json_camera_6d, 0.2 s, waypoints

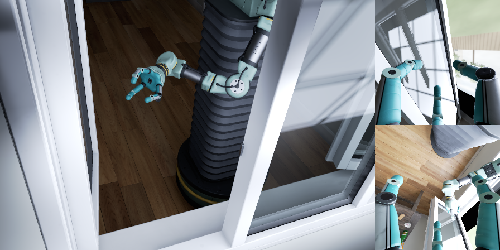R -47 -518 1308, -8 77 63, 36 61 -70, 142, tips 0 -82 147, 71 41 147, -71 41 147. L -172 -111 1210, -42 53 -73, 84 53 -9, 70, tips 0 43 147, 37 -21 147, -37 -21 146. Camera 1722, 8 -77 -63
{"right": {"position": [-0.047, -0.518, 1.308], "rotation": [0.929, -0.174, 0.327, 0.362, 0.615, -0.701], "gripper": 0.142, "thumb": [0.000, -0.082, 0.147], "index": [0.071, 0.041, 0.147], "middle": [-0.071, 0.041, 0.147]}, "left": {"position": [-0.172, -0.111, 1.210], "rotation": [-0.344, 0.655, 0.673, 0.840, 0.535, -0.090], "gripper": 0.070, "thumb": [0.000, 0.043, 0.147], "index": [0.037, -0.021, 0.147], "middle": [-0.037, -0.021, 0.146]}}

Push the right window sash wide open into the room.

{"done": true}
